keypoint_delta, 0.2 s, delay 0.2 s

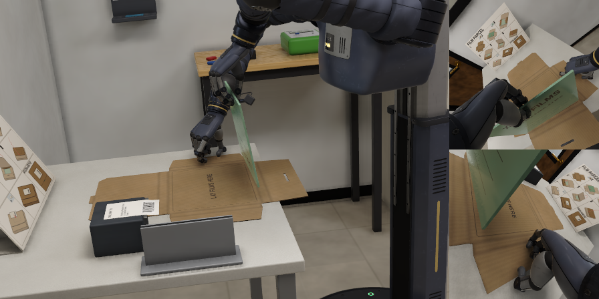R -89 619 1641, 0 100 0, -65 0 -76, 28, tips 16 18 106, 16 77 107, 6 44 75, -10 40 67, -21 39 59. L -13 390 1457, 17 99 2, 98 -17 8, 0, tips 15 -38 124, 21 -54 125, 4 -54 125, -12 -53 121, -27 -52 109. Camera 616, -3 34 94, 100 9 0

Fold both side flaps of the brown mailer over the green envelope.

R500505500504499504498500497t501500500i500500501m500500500r500500500l499500500 L498500499495500500504499501t501487495i499508497m500504498r501501500l500500500
